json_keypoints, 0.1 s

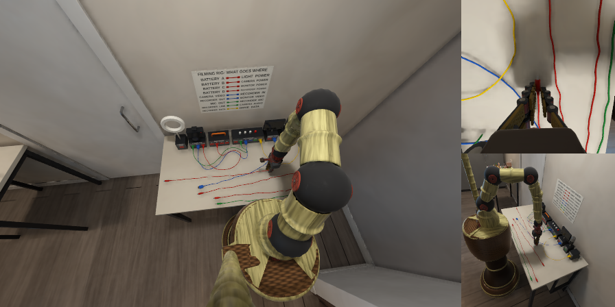R 433 -137 44, 1 -2 -100, -100 0 -1, 10. Base. Head -6 61. Camera 44 182 1051, 48 -5 -88, -11 -99 0
{"arm": {"points": [432.7, -134.7, 164.4, 448.7, -137.4, 44.5, 418.2, -137.3, 44.3]}, "base": [0.0, 0.0, 0.000], "head": [-0.109, 1.065]}

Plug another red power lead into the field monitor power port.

{"arm": {"points": [448.4, -139.7, 195.2, 459.3, -140.8, 75.3, 439.5, -143.5, 75.2]}}
